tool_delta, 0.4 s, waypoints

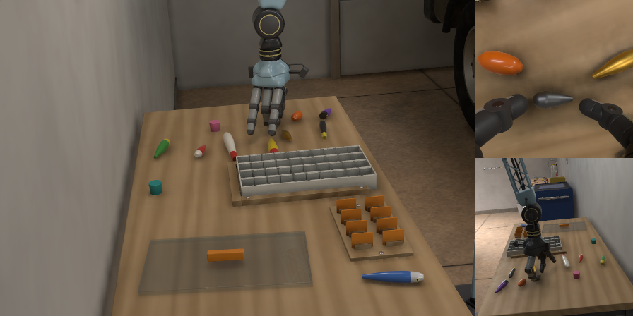R 56 697 1946, 1 100 2, -33 2 -94, 61, tips 0 -43 168, 30 125 157, 0 41 170, -30 124 157. Camera 723, -3 38 92, 100 7 0

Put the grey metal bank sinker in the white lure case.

R500500512500500500499t500500500i500500500m500500500r500500500
